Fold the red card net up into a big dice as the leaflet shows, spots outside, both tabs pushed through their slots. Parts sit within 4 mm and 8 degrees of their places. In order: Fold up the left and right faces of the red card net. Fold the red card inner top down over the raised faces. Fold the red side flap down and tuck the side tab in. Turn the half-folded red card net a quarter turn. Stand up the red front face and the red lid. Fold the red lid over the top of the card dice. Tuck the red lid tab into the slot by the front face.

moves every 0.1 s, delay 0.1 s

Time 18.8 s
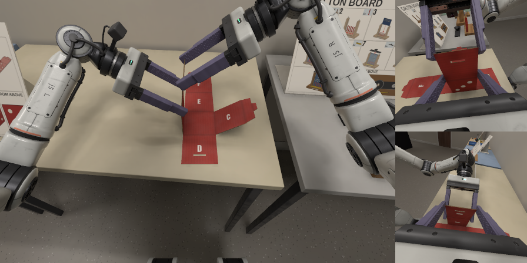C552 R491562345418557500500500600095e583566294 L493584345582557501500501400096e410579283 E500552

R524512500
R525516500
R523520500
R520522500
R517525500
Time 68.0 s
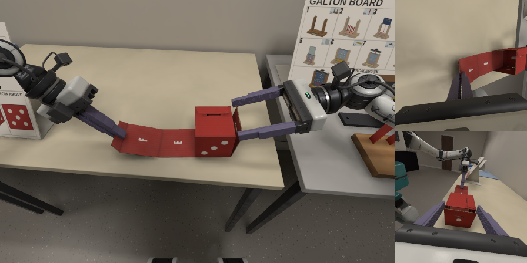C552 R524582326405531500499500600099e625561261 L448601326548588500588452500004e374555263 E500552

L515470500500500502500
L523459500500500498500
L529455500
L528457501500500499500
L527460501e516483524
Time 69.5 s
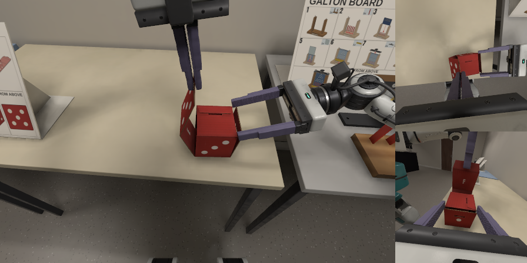C552 R524582326405530500499500600099e625561261 L502558326509600499600491501004e425516301 E500552

L526504501501500507500e538487497
Le511496499
hold
hold
hold
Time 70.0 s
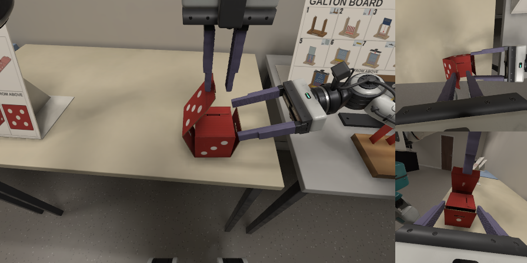C552 R524583326405531500499500600099e625561261 L511559326499600500600501501035e443509300 E500552

L498500500500500498507
L484500500500500492500
L470500500500500486506
L462499500500500482500
L462498499500500482507
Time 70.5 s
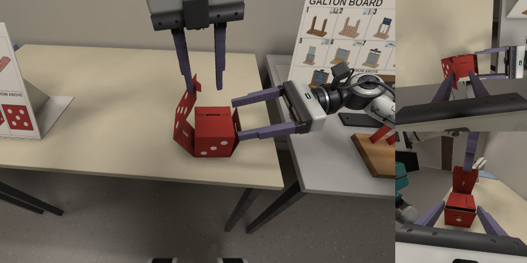C552 R524583326405531500499500600099e625561261 L502559326515599501599485501048e429512300 E500552

L463498499499500482500
R500501500500500500513 L463498500499501483506
L463499500500501483500
L464500499500500483507
L464502499499500483500
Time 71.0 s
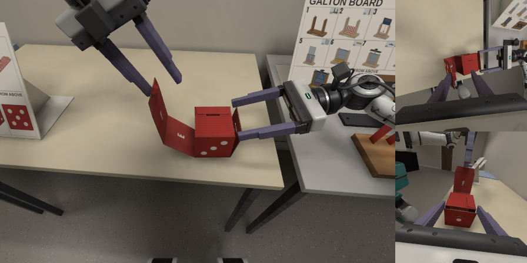C552 R524583326405530500499500600099e625561260 L481558326548588501588452500068e394526289 E500552

L465504500499500482506
L466508500500500482500
R503500500500500499500 L468512500500500483507
R518503501500500497500 L470518500500500483500
R535506501500500494500 L472523500500501482507
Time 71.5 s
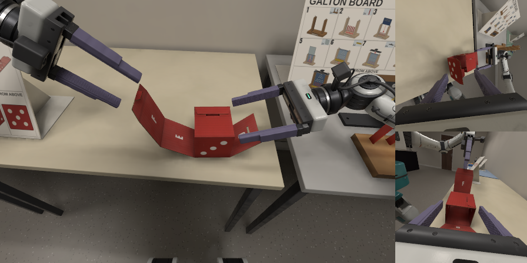C552 R525583326405532499499500600112e625561260 L463562326574567501567426500081e374539268 E500552

R543507501500500493500 L474526500500501482500
R542509501500500492492 L477528499500500483508
R536514501500500492500 L483530500500500483500
R528519501500500493477 L489532500500500483509
R514526500500500494500 L497533500500500483500
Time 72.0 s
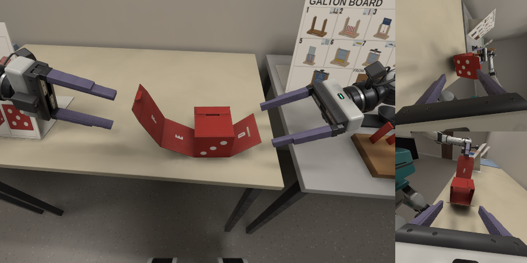C552 R547589326410545500500500600100e629555255 L450578326593537501537407500105e368548253 E500552

R500527500500500495500 L503531500500500484500e507521504
R496518500 L504519500500500490500
L502506500
R501501500500500499500
hold
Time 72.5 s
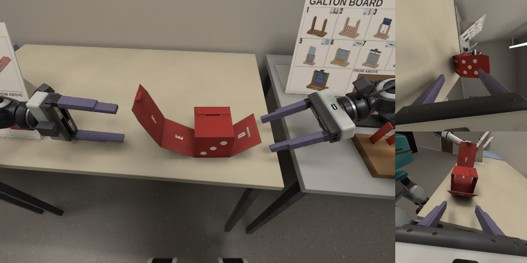C552 R548598326413550500500500600089e629557255 L451588326598519501519402500105e370556254 E500552

hold
hold
R492496498500500504500 L515498500500501500504
R485493498500501507500 L531496500500501499510
R487493499500501505500 L537493500500501500500
R490493499500500502500 L537490501500500502500
